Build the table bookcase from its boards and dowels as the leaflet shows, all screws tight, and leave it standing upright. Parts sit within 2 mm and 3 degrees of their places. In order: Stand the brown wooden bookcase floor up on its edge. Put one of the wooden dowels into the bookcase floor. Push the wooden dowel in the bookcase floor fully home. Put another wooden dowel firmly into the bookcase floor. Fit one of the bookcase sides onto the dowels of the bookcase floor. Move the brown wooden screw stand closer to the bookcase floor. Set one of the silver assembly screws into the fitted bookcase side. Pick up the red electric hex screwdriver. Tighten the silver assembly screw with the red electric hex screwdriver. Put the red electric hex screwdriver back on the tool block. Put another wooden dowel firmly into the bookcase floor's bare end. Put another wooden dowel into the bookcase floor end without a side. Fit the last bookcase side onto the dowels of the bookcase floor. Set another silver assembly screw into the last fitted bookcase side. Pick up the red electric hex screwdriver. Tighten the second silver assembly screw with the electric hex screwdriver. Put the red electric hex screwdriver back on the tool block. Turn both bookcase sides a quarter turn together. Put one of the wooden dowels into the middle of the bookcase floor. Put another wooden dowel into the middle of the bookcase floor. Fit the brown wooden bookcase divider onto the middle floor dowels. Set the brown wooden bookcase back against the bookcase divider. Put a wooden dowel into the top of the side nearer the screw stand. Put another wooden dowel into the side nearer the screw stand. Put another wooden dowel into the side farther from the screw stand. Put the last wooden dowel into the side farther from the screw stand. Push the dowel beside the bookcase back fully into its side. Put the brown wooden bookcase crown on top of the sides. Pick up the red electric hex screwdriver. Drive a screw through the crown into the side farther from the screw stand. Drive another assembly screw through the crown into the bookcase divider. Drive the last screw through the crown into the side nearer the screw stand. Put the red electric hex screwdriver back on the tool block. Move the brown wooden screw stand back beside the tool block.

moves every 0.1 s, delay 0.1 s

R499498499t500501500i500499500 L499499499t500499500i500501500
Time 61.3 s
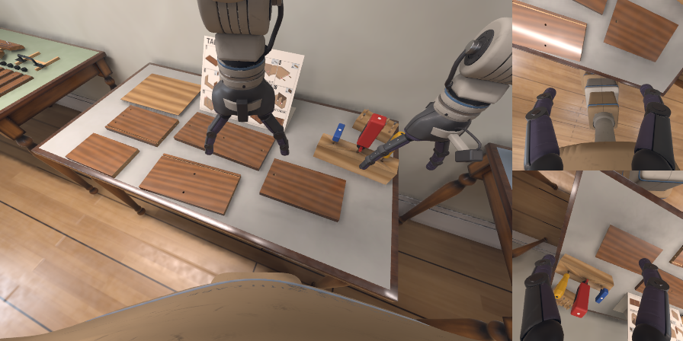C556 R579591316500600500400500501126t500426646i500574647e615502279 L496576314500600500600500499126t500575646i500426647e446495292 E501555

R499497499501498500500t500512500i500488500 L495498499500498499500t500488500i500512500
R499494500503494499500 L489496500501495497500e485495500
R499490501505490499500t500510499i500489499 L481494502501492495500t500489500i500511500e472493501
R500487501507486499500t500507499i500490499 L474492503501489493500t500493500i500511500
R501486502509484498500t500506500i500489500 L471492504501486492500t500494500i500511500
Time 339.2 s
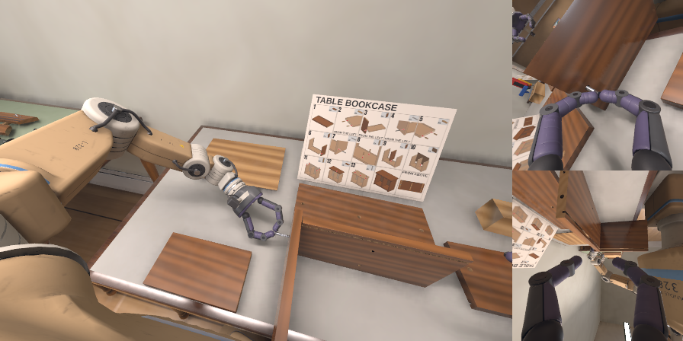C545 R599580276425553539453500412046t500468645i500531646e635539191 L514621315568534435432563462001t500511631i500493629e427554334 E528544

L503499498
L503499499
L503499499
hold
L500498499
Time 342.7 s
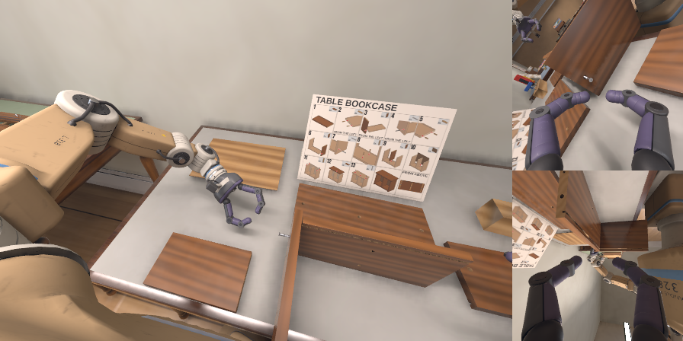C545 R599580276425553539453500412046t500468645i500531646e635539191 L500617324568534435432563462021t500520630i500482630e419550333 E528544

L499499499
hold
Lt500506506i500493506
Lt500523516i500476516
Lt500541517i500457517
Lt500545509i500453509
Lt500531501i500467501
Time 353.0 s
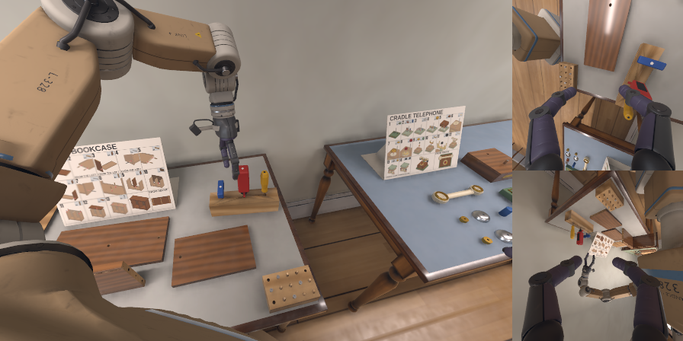C545 R600580278425553539453500412046t500468645i500531646e636546196 L482600357504596474465526590065t500541646i500459646e447515332 E528544

L507512532514513500500e521515502
L508513530513512500500e520518502
L508514528513511500500e519520502
L507517521510509500500
L504519512507506500500
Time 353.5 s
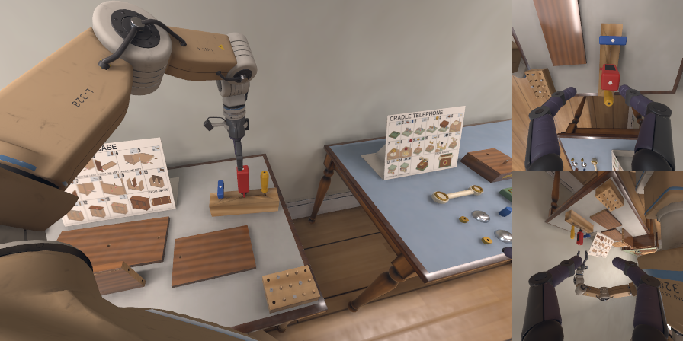C545 R600580278425553539453500412046t500468645i500531646e635546196 L487608374500600495486505599065t500541646i500459646e456524332 E528544

L501519505
L499515501
L498509499
hold
hold
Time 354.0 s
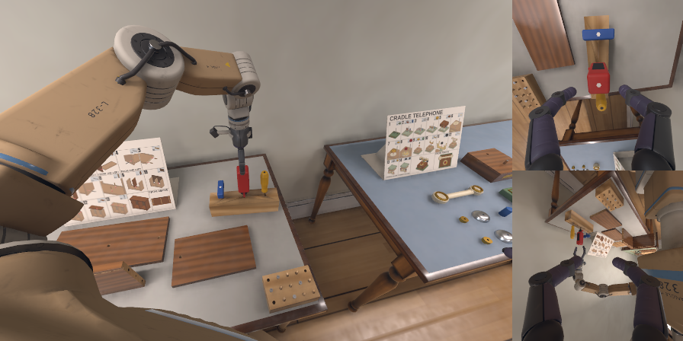C545 R600580278425553539453500412046t500468645i500531646e636546196 L488615377500600500490500599065t500541646i500459646e457528333 E528544

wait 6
L498499498
hold
hold
L497510500e506516501
L497523501e508525502
L497534500e509529501
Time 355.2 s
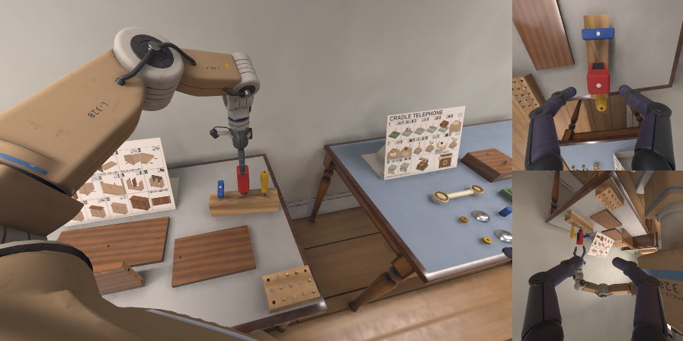C545 R600580278425553539453500412046t500468645i500531646e636546196 L488619377500600500490500599065t500541646i500459646e457533334 E528544

L498538499e510531499
L498536499e512532497
L499531499e513528496
L498526498e510524495
L498521498e509521494
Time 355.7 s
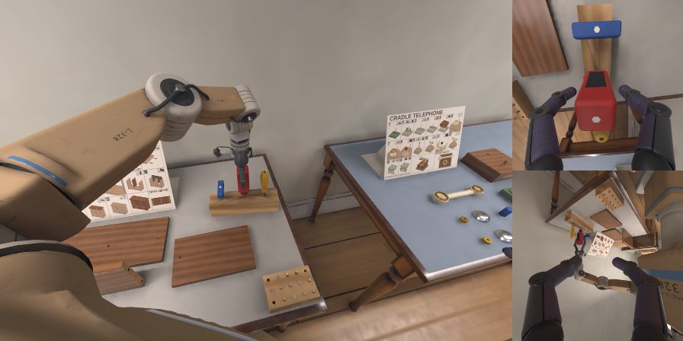C545 R600580278425553539453500412046t500468645i500531646e636546196 L488638378500600499490501599065t500541646i500459646e462547333 E528544

L498515498
L499510498
L498504498
hold
hold
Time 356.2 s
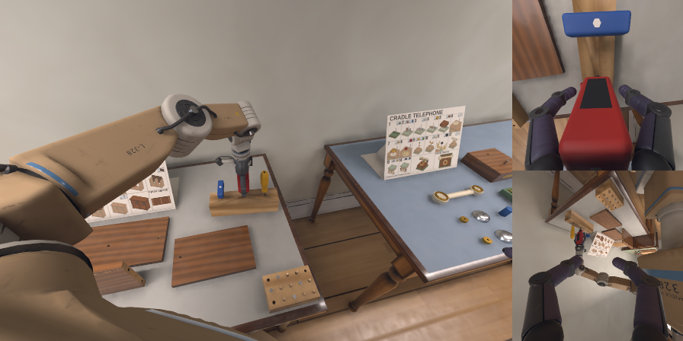C545 R600580278425553539453500412046t500468645i500531646e635546196 L488644378500600500490500599065t500541646i500459646e464552331 E528544

hold
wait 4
Lt500495500i500505500
hold
Lt500495500i500505500
Lt500495500i500505500
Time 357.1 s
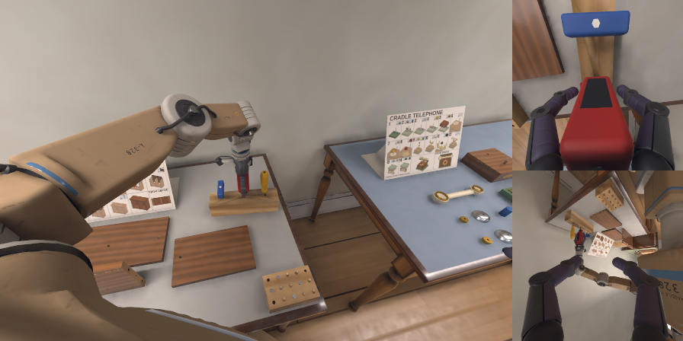C545 R600580278425553539453500412046t500468645i500531646e635546196 L488644378500600500490500599057t500537646i500463646e464551331 E528544

Lt500495500i500505500
Lt500495500i500505500
Lt500495500i500505500
Lt500495500i500505500
Lt500495500i500505500
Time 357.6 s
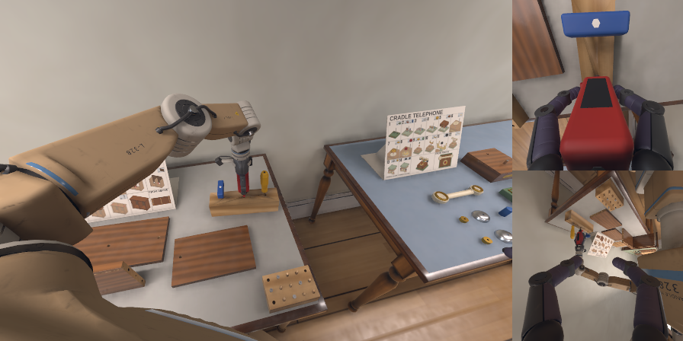C545 R600580278425553539453500412046t500468645i500531646e635546196 L488644378500600500490500599042t500529646i500470647e464551331 E528544

Lt500495500i500505500
Lt500499500i500501500
Lt500484495i500524492
Lt500469486i500545477
Lt500459476i500556462
L498498497t500460477i500554463
Lt500459477i500555462
hold
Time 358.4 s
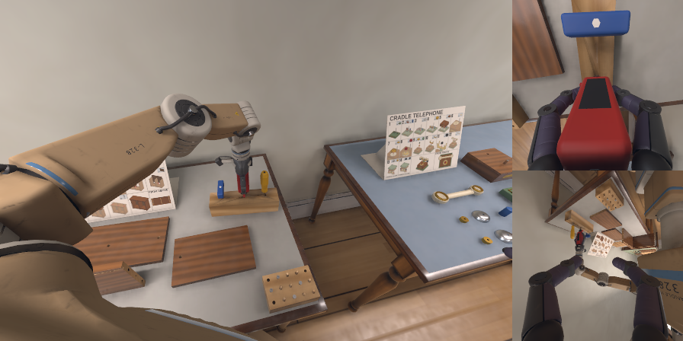C545 R600580278425553539453500412046t500468645i500531646e635546196 L488644378500600500490500599034t500524645i500473646e464551331 E528544

Lt500460478
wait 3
L498497497
hold
hold
L498491497
L498485497
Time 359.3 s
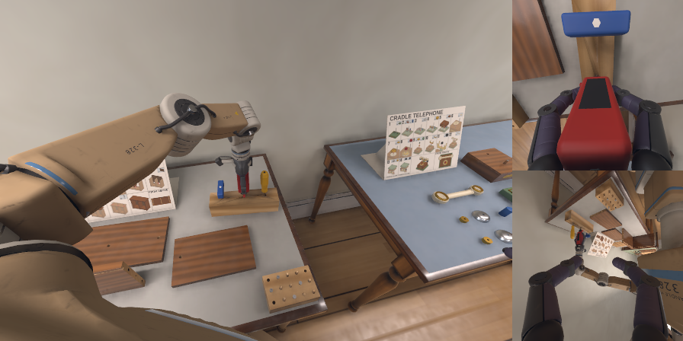C545 R600580278425553539453499412046t500468645i500531646e635546195 L488644378500600500490500599034t500525645i500473646e463550332 E528544

L497478497
L497472496
L497465496
L497461494499499500500
L494457489495496500500
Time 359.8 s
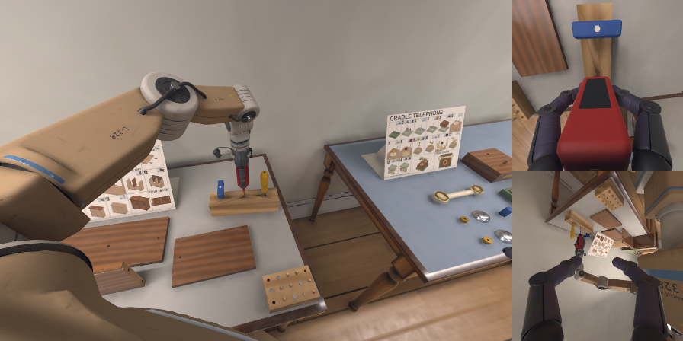C545 R600580278425553539453500412046t500468645i500531646e636546195 L488630377500600500490500599034t500524645i500473646e457539334 E528544

L491456483491492499500
L490461478488490499500e499480499
L489464474486488499500e499478497
L489467472485487499500e497479497
L489469471485487499500e495481497
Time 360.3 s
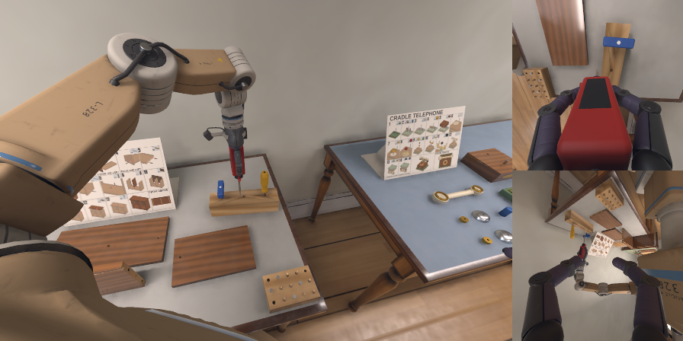C545 R600580278425553539453500412046t500468645i500531646e636546195 L484610368503599483474517595034t500524645i500473646e452526334 E528544

L489471471485487499500e493482497
L490473472485487498500e492483497
L491476472485487498500e490486497
L492478472485487499500e489487497
L493479472485487499500e487489497
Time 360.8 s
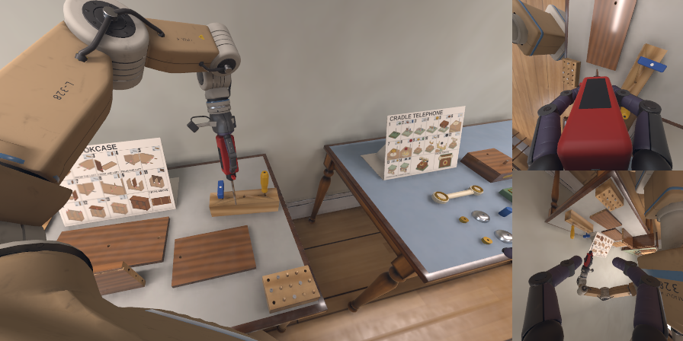C545 R600580278425553539453499412046t500468645i500531646e636546196 L480596353513591460454541579034t500524645i500473646e444516332 E528544

L493480473485488499500e484491497
L494483473485487498500e482496499
L495484474485487498500e479501500
L496487475485487499500e478505500
L496488476485487499500e475508500
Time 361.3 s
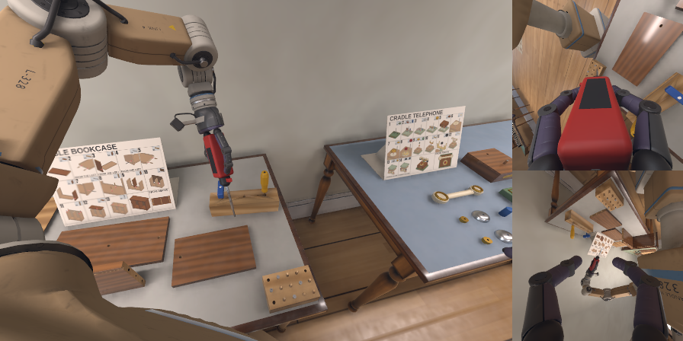C545 R600580278425553539453500412046t500468645i500531646e636546196 L478587340526578443439559553034t500524645i500473646e430515331 E528544

L497489477485488498500e474512500
L498491478485487498500e473516499
L499493479485487499500e471519498
L500494480486488498500
L500495482486488498500
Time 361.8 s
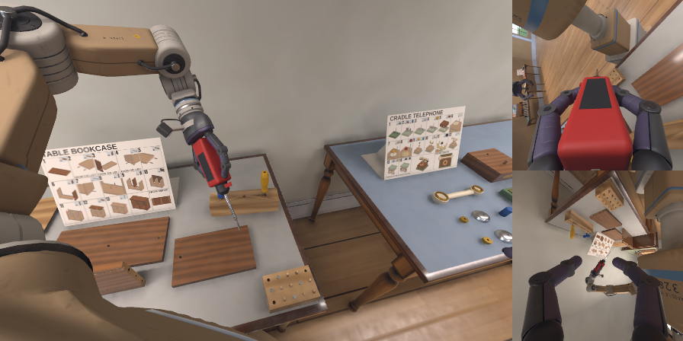C545 R600580278425553539453500412046t500468645i500531646e636546196 L478582328542560432432571520034t500525645i500474646e413524330 E528544

L501496484486487498500
L502498485485487498500
L502500486485487498500
L502501488486487499500
L503501489486487499500
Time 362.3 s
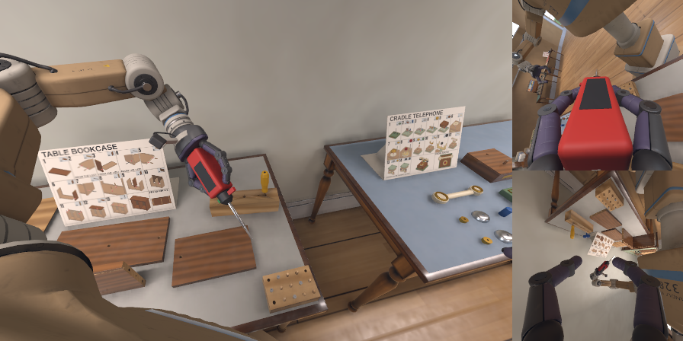C545 R600580278425553539453500412046t500468645i500531646e636546196 L480582321560541431433573486034t500525645i500474646e398538324 E528544

L504503492486487498500
L505504494486486498500
L505505496486487498500
L506506497486487498500
L507508500485486498500
